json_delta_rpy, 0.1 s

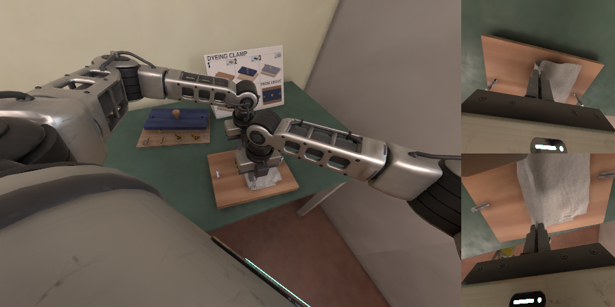R 345 113 86, 0 0 -100, 73 -68 0, 3. L 432 206 86, 0 0 -100, 73 -69 0, 3. Base. Head 33 52. Camera 103 41 518, 52 33 -79, 54 -84 0

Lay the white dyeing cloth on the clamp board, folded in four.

{"right": {"position": {"x": -7.2, "y": 7.3, "z": -6.6}}, "left": {"position": {"x": -7.7, "y": 7.0, "z": -6.2}, "grip": 0.03}}
